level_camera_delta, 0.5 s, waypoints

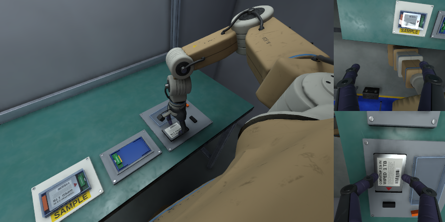R 38 544 389, 0 100 1, -59 -1 81, 50, tips 0 -32 146, 0 35 147. L -339 306 -40, 0 100 0, 71 0 70, 126, tips 0 75 146, 0 -74 147. Base. Camera 578, 0 75 67, 100 0 0

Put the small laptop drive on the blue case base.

R490478494500484500485t500514496i500478495 L500500501
